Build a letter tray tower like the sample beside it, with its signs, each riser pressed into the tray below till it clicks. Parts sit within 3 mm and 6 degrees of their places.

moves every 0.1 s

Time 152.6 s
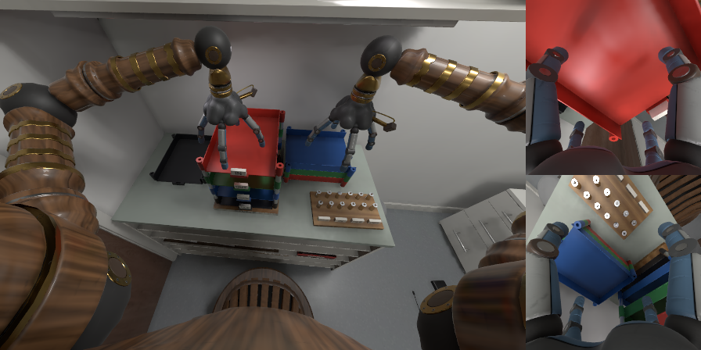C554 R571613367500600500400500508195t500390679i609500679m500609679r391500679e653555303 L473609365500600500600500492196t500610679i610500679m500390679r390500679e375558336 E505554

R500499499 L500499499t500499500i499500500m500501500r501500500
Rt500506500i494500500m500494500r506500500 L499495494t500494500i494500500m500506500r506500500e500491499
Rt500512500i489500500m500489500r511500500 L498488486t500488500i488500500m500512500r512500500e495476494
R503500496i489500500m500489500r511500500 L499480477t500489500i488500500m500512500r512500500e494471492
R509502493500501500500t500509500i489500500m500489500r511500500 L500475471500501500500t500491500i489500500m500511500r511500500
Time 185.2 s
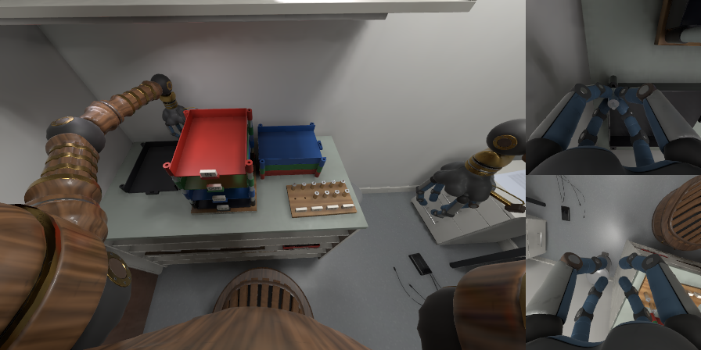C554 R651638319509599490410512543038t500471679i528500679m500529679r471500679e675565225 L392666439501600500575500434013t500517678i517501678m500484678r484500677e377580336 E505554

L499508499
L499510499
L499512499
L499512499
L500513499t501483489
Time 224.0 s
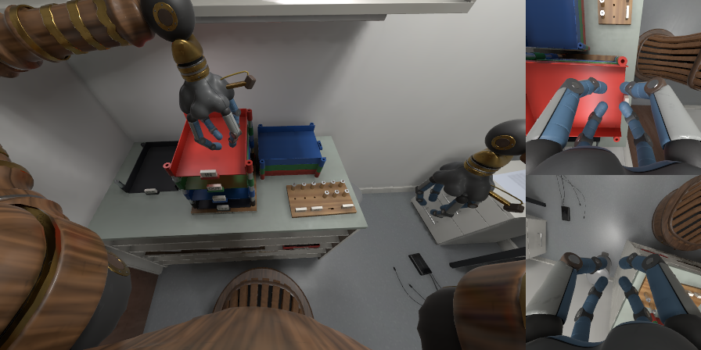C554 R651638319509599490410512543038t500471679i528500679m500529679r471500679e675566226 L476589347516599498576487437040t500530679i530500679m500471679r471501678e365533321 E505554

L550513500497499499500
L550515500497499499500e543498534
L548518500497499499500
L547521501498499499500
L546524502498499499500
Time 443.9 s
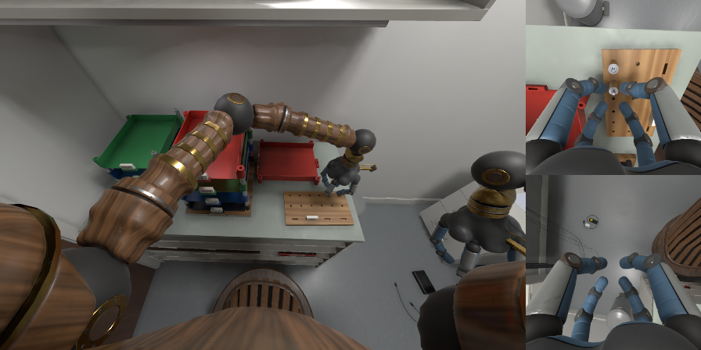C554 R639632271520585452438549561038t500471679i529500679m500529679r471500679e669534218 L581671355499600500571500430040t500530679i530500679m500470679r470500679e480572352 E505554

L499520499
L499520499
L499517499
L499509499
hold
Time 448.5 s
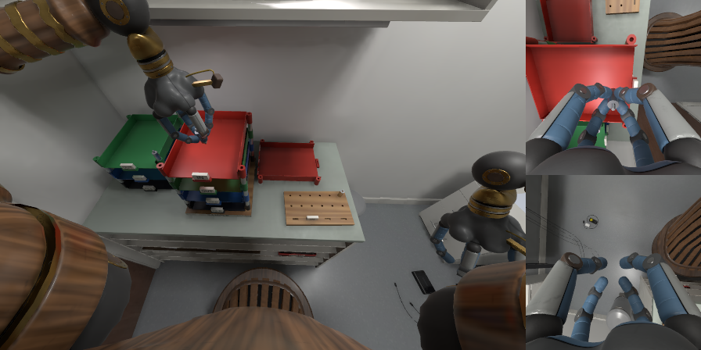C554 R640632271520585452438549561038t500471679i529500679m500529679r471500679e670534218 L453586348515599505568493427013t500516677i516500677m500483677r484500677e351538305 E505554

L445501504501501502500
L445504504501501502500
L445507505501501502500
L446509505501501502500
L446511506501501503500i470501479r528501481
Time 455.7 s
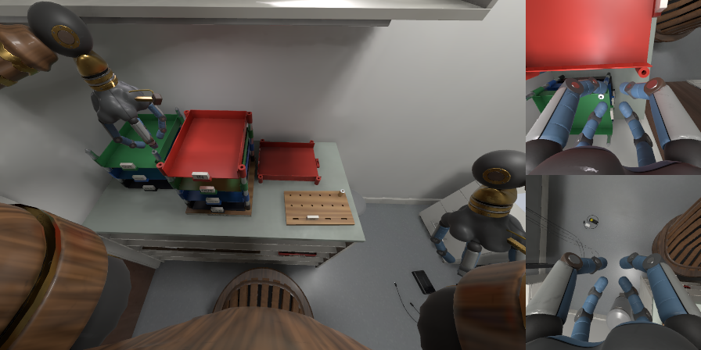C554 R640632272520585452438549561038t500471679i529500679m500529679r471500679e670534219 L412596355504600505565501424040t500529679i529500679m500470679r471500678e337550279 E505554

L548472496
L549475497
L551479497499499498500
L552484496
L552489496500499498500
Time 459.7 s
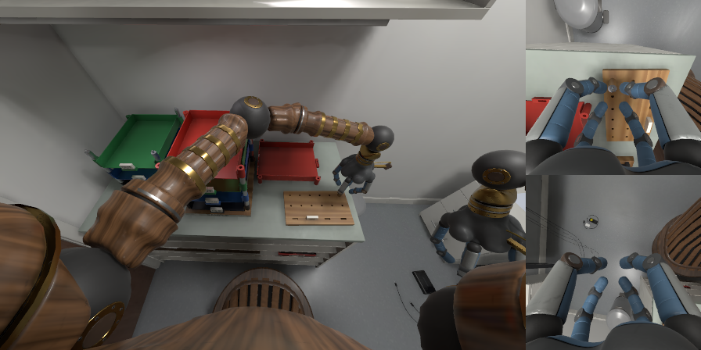C554 R639632271520585452438549561038t500471679i529500679m500529679r471500679e668533218 L593667355500600499571499430040t500529679i529500679m500470679r471500678e492572347 E505554

L499500499
L499504501
L499510502501501500500
L499518501
L498523499
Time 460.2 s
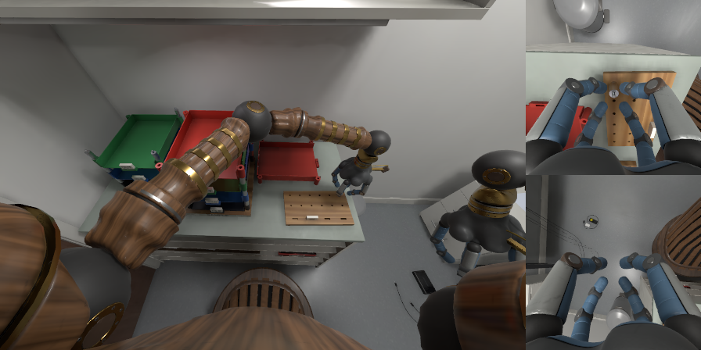C554 R639632271520585452438549561038t500471679i529500679m500529679r471500679e668533218 L593673355500600500571500429040t500529679i529500679m500470679r471500678e493574347 E505554

L498522499
L499517499
L499509499
L499502499
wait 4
L498498499
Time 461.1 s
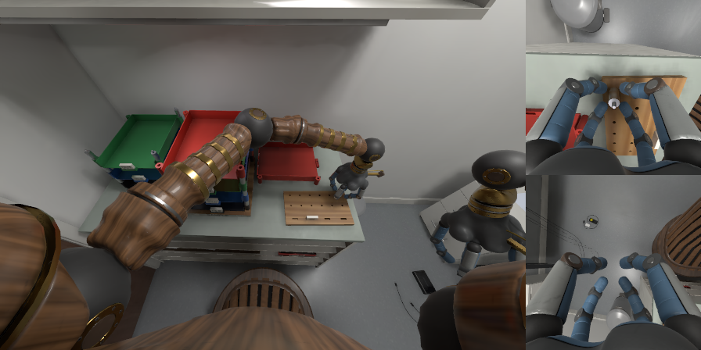C554 R639632271520585452438549561038t500471679i529500679m500529679r471500679e668533218 L593680355500600500571500429040t500529679i529500679m500470679r471500678e493579346 E505554

L497498499
hold
hold
hold
Lt500494500i495500500m500506500r505500500
Lt500488500i490500500m500511500r510500500
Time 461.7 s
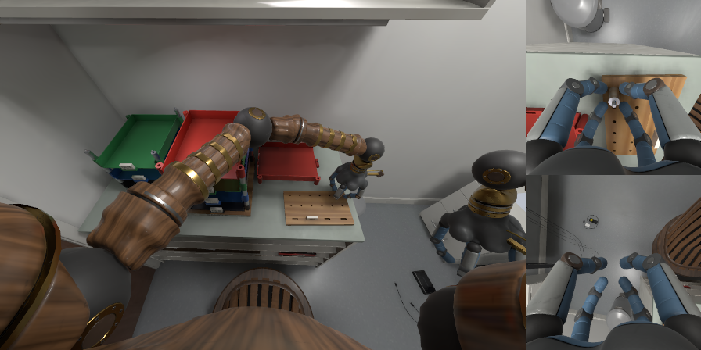C554 R639632271520585452438549561038t500471679i529500679m500529679r471500679e668533218 L593679355500600500571500429035t500527679i528500679m500472679r472500679e493579346 E505554

Lt500487500i489500500m500512500r511500500
Lt500494500i489500500m500511500r511500500
Lt500495499i495500500m500506499r505500500
Lt500498499i499500500m500502499r501500500
Lt500488494i488499492m500513492r511499493
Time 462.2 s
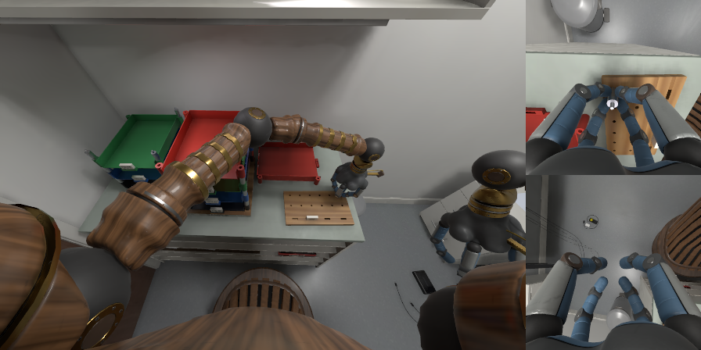C554 R639632271520585452438549561038t500471679i529500679m500529679r471500679e668533218 L593679355500600500571500429017t500517680i519501680m500481680r482500679e493579346 E505554

Lt500481488i475499483m500526483r524500484
Lt500481489m500527483r524500484
Lt500483490i478500487m500524485r521500487
L499492499
L499481499
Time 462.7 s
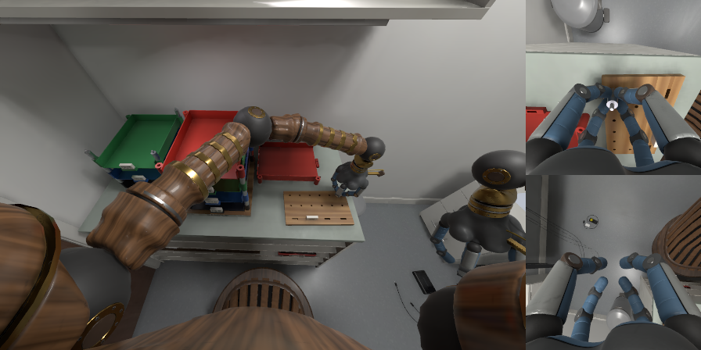C554 R639632271520585452438549561038t500471679i529500679m500529679r471500679e668533218 L593677355500600500571500429013t500515678i517500678m500482679r484500678e493578346 E505554

L495470498500499500500
L489464496499499500500
L479462494498498499500i477501485m500526483r522501485
L467464491497496498500t500480488i474501483m500529481r525501483
L460466489496496498500t500478486i471501480m500532478r528501481
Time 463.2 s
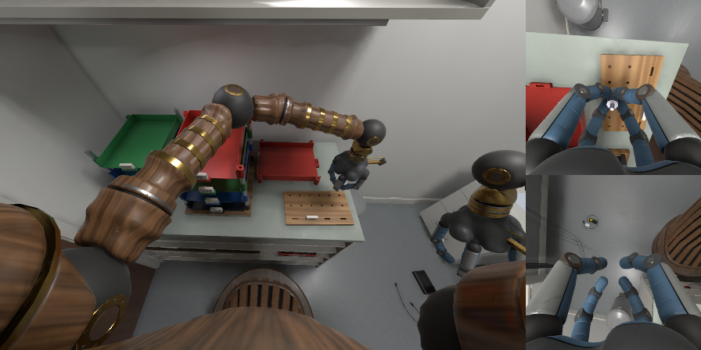C554 R639632271520585452438549561038t500471679i529500679m500529679r471500679e668533218 L582658352503600498574497432013t500515678i517500678m500483678r484500677e480567352 E505554

L457468489495496499500t500477485i470500479m500533477r529500480
L456470488495496499500
L455471488495496499500
L455471488495496499500
L456471488495496499500
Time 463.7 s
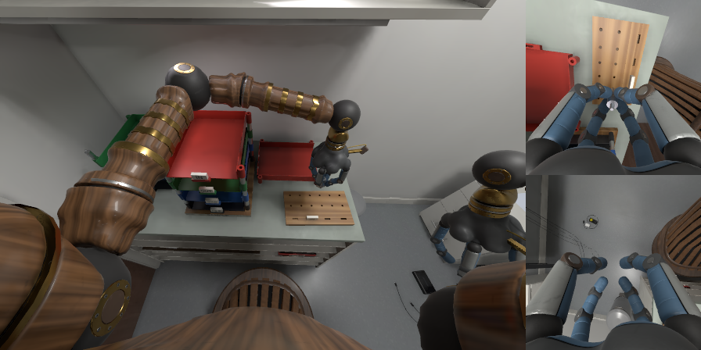C554 R639632271520585452438549561038t500471679i529500679m500529679r471500679e669533218 L558642346507599491578489439013t500515678i517500678m500483678r484500677e453557358 E505554

L456471489495497499500e453493502
L456470489495497499500
L456470489496497499500
L457468489496498498500
L458467490497498498500
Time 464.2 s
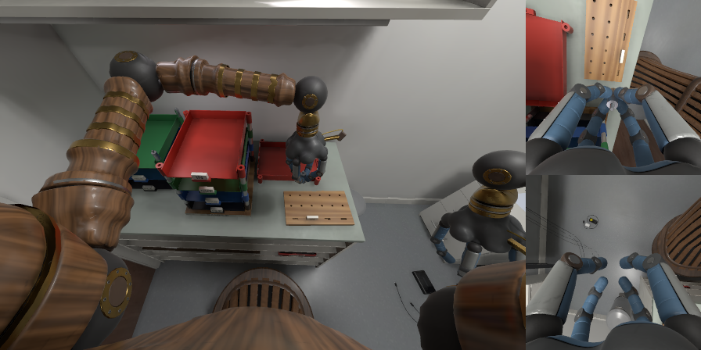C554 R640632271520585452438549561038t500471679i529500679m500529679r471500679e669534218 L535625340512598485581482444013t500515678i517500678m500483678r484500677e426551357 E505554

L458467491497499499500
L458466491497499499500
L458466492498499499500
L458466492499500498500
L458466493
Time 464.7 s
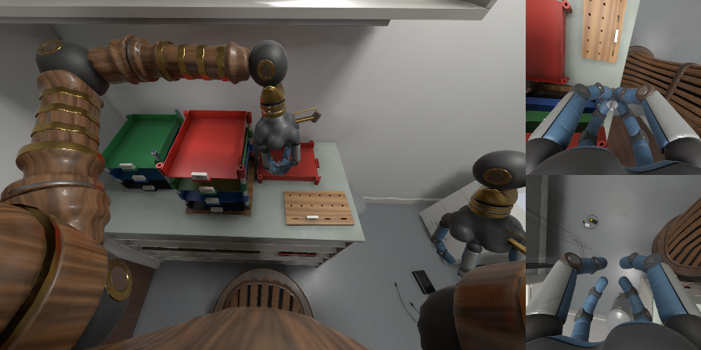C554 R640632271520585452438549561038t500471679i529500679m500529679r471500679e669534218 L513606335516597484581478445013t500515678i517500678m500483678r484500677e400543348 E505554

L457467494500501498500
L456469495501501498500
L454471497501501498500
L453473498502502498500
L451476499503502498500i470501479m500533476r528501480
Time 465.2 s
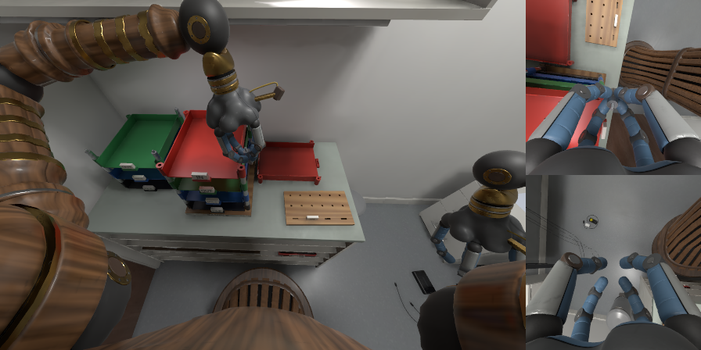C554 R640632271520585452438549561038t500471679i529500679m500529679r471500679e669534218 L488590334520597487578476443013t500515678i517500678m500483678r484500677e375540333 E505554

L450479501503502497500
L448483503503503497500
L447487504504503498500
L447491505505502498500
L446494506505502498500
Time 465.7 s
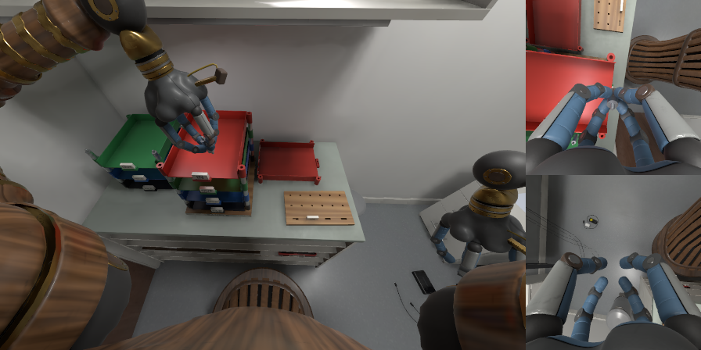C554 R640632271520585452438549561038t500471679i529500679m500529679r471500679e670534218 L460583336525597495575477437013t500515678i517500678m500483678r484500677e352549310 E505554

L446497508506503498500
L447500509506503499500
L447502511506502499500e477512453
L447504512506502499500e479504449
L448505512506502499500e484515457
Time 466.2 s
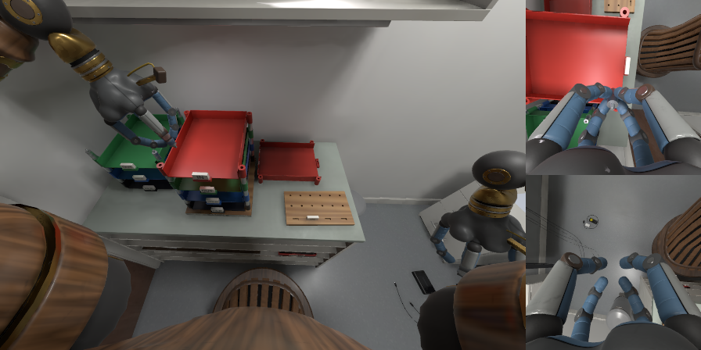C554 R640632271520585452438549561038t500471679i529500679m500529679r471500679e670534219 L431584342529596504571482431013t500515678i517500678m500483678r484500677e337560284 E505554

L449507513506501499500e489525465
L450509516506501500500
L450511517506501501500i470501479r528501481
L451513517506500501500
L452513518506500501500
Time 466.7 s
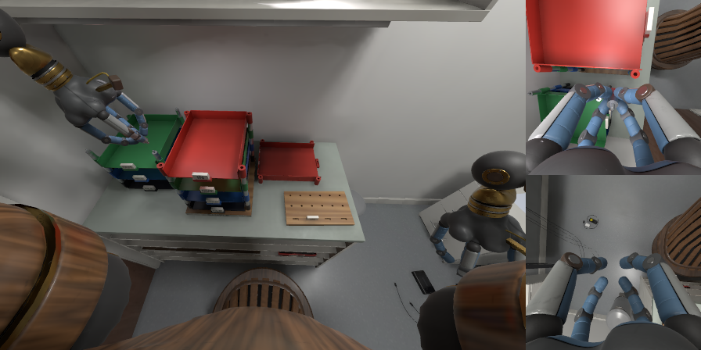C554 R640632272520585452438549561038t500471679i529500679m500529679r471500679e670534219 L404590352530594514569489429013t500515678i517500678m500483678r484500677e333575267 E505554

L453514519505500501500
L454515520505499501500
L455515521505499501500
L455516522504499501500
L455516522503498501500
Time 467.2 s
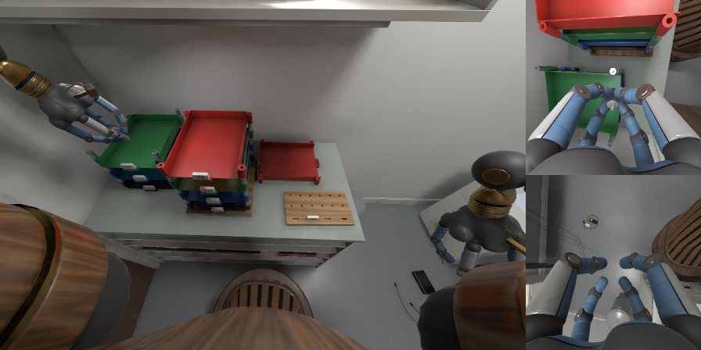C553 R640632272520585452438549561038t500471679i529500679m500529679r471500679e670534219 L378599363530593521570494428013t500515678i517500678m500483678r484500677e334584261 E505554

L455516523503498502500
L455516523502497502500
L456517523
L457516522501497502500
L459514520501497502500
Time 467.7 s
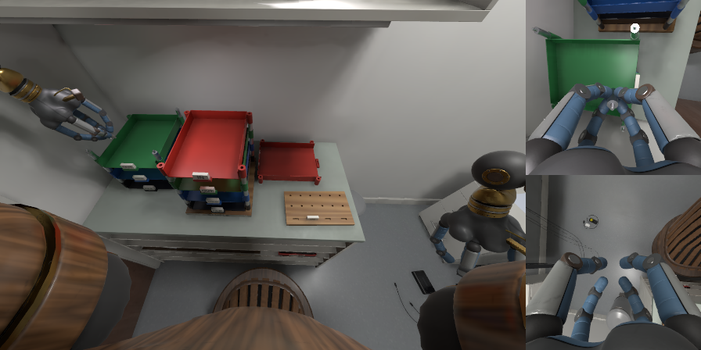C554 R640632272520585452438549561038t500471679i529500679m500529679r471500679e670534219 L353608376528593524573496431013t500515678i517500678m500483678r484500677e335586264 E505554

L465512517500497501500
L475508513m501533477r527502482
L486504507500499502500
L495501502
L500500500t499478486i473502481m501530480r524502484
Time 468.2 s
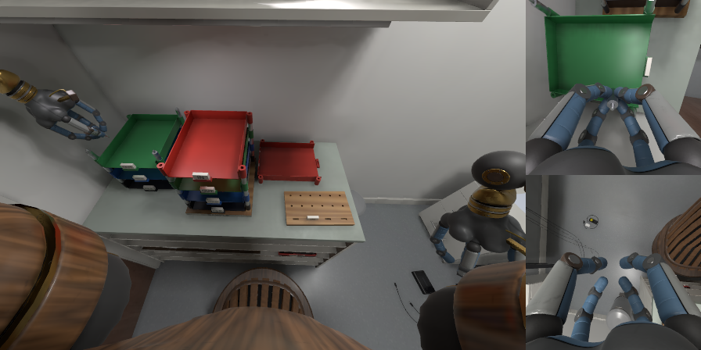C554 R640632271520585452438549561038t500471679i529500679m500529679r471500679e670534219 L343611381526594524574496433013t500515678i517500678m500483678r484500677e335584267 E505554

Lt499483490i479502487m501524486r518502490
L501499499
Lm501524485
Lt499482489r519502489
L502499499
hold
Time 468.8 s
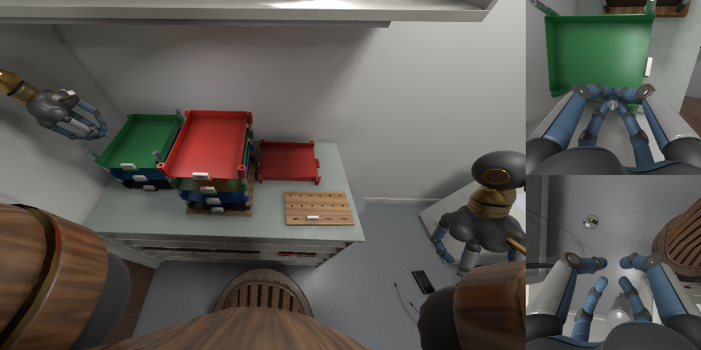C554 R640632271520585452438549561038t500471679i529500679m500529679r471500679e670534219 L343611381526594524574497433013t500516679i517501678m500483678r484501678e335584267 E505554

hold
hold
B499503495
B497512483
B495524466
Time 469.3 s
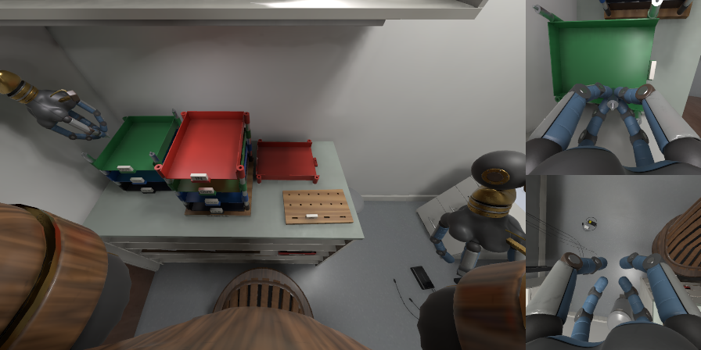C554 R640633271520585452438549561038t500471679i529500679m500529679r471500679e670534221 L343611380525594524574497433013t500516679i517501678m500483678r484501678e334585265 E505554

B494535451
B493543442
B492545439
B492543441
B493537448
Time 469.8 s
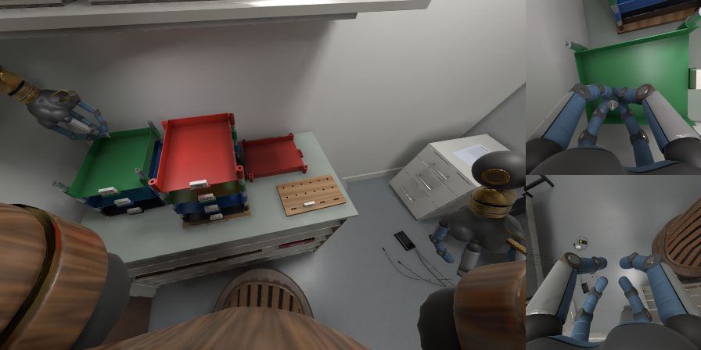C553 R641632272520585452438549561038t500471679i529500679m500529679r471500679e673534223 L344612381526593524574497433013t500516679i517501678m500483678r484501678e337585265 E505554

B495527461
B498514477
hold
hold
hold
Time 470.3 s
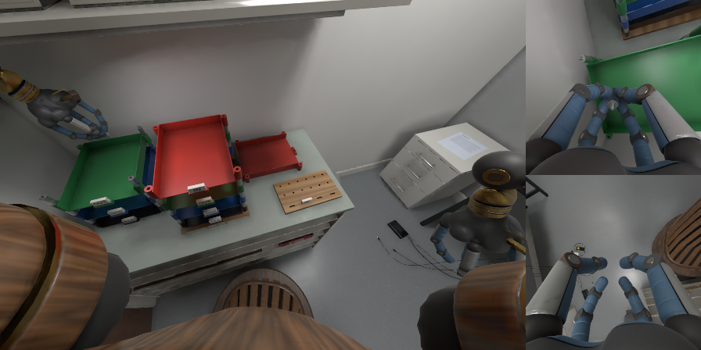C554 R641632271520585452438549561038t500471679i529500679m500529679r471500679e670534218 L344611381525594524574497433013t500516679i517501678m500483678r484501678e335584268 E505554

hold
hold
hold
hold
hold
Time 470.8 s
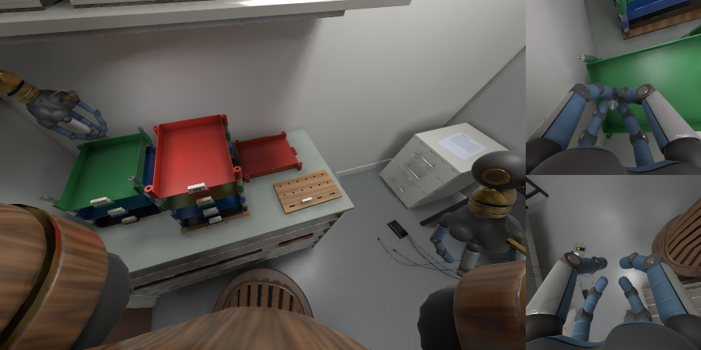C554 R640632272520585452438549561038t500471679i529500679m500529679r471500679e670534219 L344612381526594524574497433013t500516679i517501678m500483678r484501678e335585268 E505554

hold
E507499
E529496
E561492
E589489
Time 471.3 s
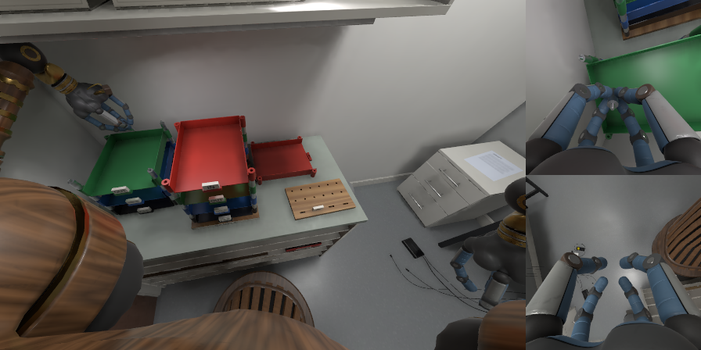C552 R645632249512585449449549570038t500471679i529500679m500529679r471500679e666534192 L369612403529594520563497422013t500516679i517501678m500483678r484501678e343585293 E514552

E601487
E594488
E567491
hold
hold
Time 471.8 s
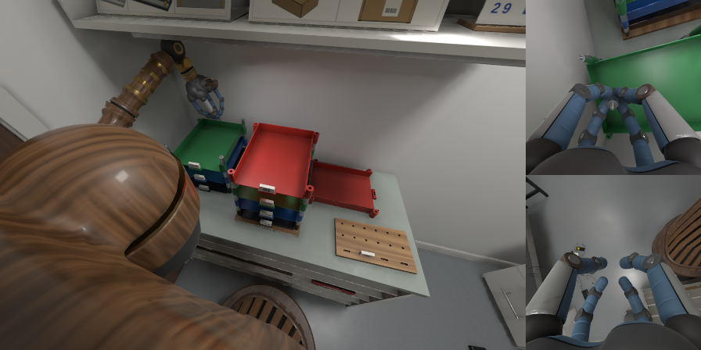C549 R641634192492585448480549585038t500471679i529500679m500529679r471500679e639535131 L447613441535594507528497404013t500516679i517501678m500483678r484501678e380586349 E537550

hold
hold
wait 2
L498499500
L491502507499498503500
L482505515499496506500
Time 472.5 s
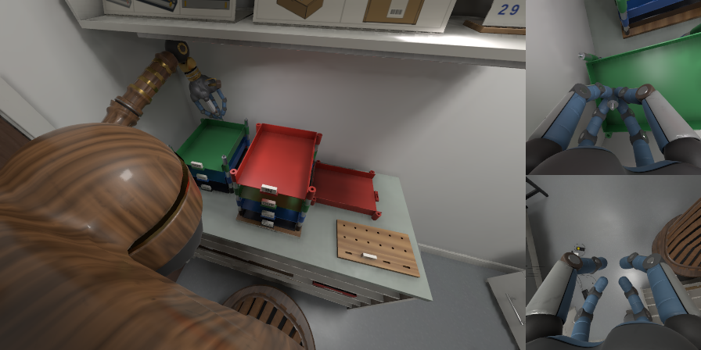C549 R641634190491585449481549585038t500471679i529500679m500529679r471500679e638536130 L447614443533594506528497404013t500516679i517501678m500483678r484501678e381585351 E538549

L473509524498495509500t499481488r518502489
L466511530497493511500t499479487i476502485m500527482r521502487
L463511533498492511500t499477485i473502482m500530479r524502484
L462511533498492512500t499475483i470502479m500533476r527502481
L463510532497492512500t499475483r527502482
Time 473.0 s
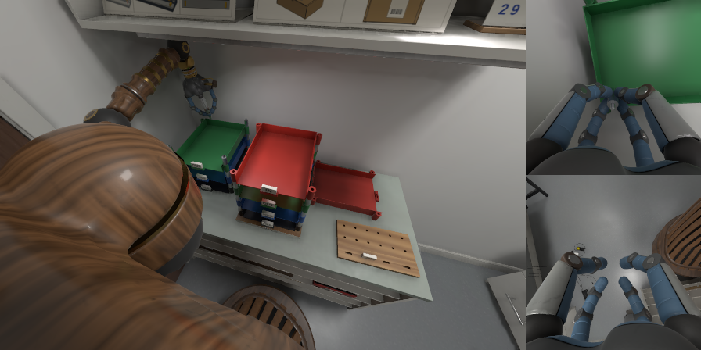C549 R641634190491585448481549585038t500471679i529500679m500529679r471500679e638535130 L428620459514599503540497409013t500515678i517501678m500483678r484501677e389575360 E538549

L465509530498492511500t499475483
L472507524499493509500t499475483i471502480
L480504517499495507500
L490501508
L497499501501499502500
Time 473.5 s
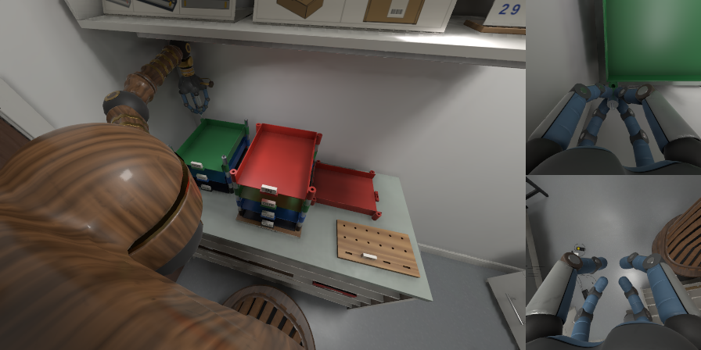C549 R641634190491585448481549585038t500471679i529500679m500529679r471500679e638535129 L414624471501600499550499413013t500515678i517501678m500483678r484501677e400568368 E538549

L499498499t499477485i474502483m501530480r524502485
Lt499482489i480502488m501524485r517502490
Lt499482489
L500502499t499481488
L499505498501500501500t499481488
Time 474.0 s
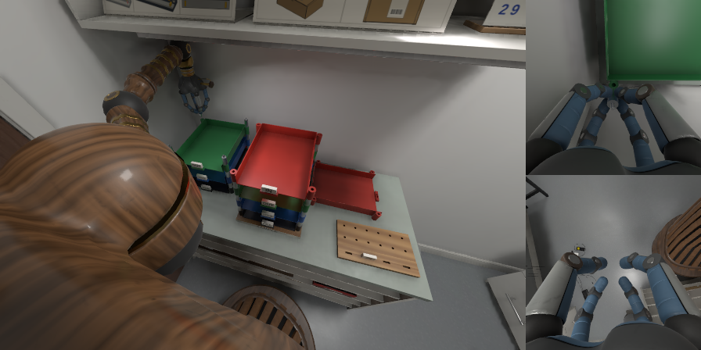C549 R641634190491585448481549585038t500471679i529500679m500529679r471500679e638535130 L413625471500600500550500414013t500516679i517501678m500483678r484501678e400568368 E538549

L499508498
L500510498
L500512499
L500512499t499481488
L500513499t499481488
